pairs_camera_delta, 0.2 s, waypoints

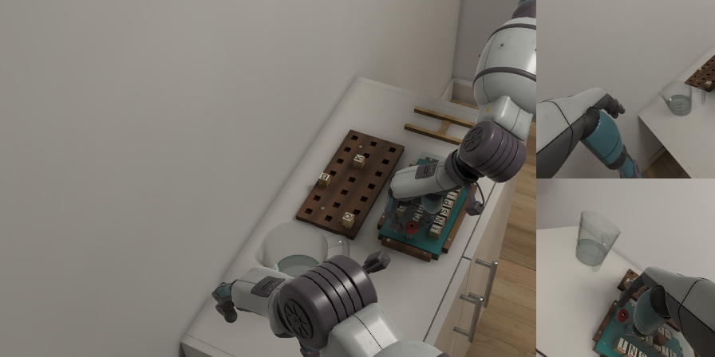R 276 84 1451, 7 65 76, -91 -26 31, 8, tips 7 38 154, 38 77 155, 9 55 87. L 10 215 1055, 9 66 75, 76 44 -48, 119, tips 22 14 152, 30 -130 154, 6 -130 154. Camera 1242, -9 -65 -75

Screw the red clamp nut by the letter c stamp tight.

R: position x=+0 y=+0 z=+0 grip=-8 thumb thumb_x=-1 thumb_y=+9 thumb_z=-1 index index_x=+1 index_y=-8 index_z=-1 middle middle_x=+0 middle_y=+0 middle_z=-1 | L: position x=+0 y=+0 z=+0
